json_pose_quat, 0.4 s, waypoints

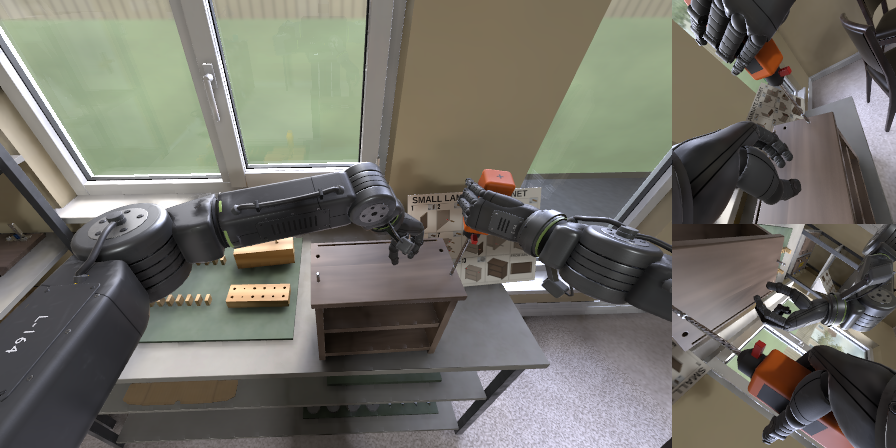R 534 -268 1189, 95 -25 -19, 25 97 -3, 38, tips 6 3 106, 17 62 109, 3 45 101, -10 45 98, -26 66 93. L 516 -145 1078, 0 0 -100, -57 82 0, 22, tips 12 -22 105, 20 -57 105, 5 -57 105, -8 -34 55, -18 -33 50. Base. Head -2 40. Camera 138 -4 1480, 77 -3 -64, -3 -100 0
{"right": {"position": [0.534, -0.268, 1.189], "rotation": [0.631, 0.086, 0.766, -0.092], "gripper": 0.038, "thumb": [0.006, 0.003, 0.106], "index": [0.017, 0.062, 0.109], "middle": [0.003, 0.045, 0.101], "ring": [-0.010, 0.045, 0.098], "little": [-0.026, 0.066, 0.093]}, "left": {"position": [0.516, -0.145, 1.078], "rotation": [0.000, -0.300, 0.954, 0.000], "gripper": 0.022, "thumb": [0.012, -0.022, 0.105], "index": [0.020, -0.057, 0.105], "middle": [0.005, -0.057, 0.105], "ring": [-0.008, -0.034, 0.055], "little": [-0.018, -0.033, 0.050]}, "base": [0.000, 0.000, 0.000], "head": [-0.034, 0.697]}

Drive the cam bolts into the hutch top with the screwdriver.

{"right": {"position": [0.535, -0.268, 1.187], "rotation": [0.631, 0.084, 0.765, -0.093], "gripper": 0.024, "thumb": [0.004, 0.021, 0.107], "index": [0.017, 0.041, 0.105], "middle": [0.004, 0.034, 0.094], "ring": [-0.009, 0.035, 0.093], "little": [-0.026, 0.064, 0.093]}, "left": {"position": [0.516, -0.145, 1.077], "middle": [0.005, -0.056, 0.105], "little": [-0.017, -0.033, 0.050]}, "head": [-0.037, 0.697]}
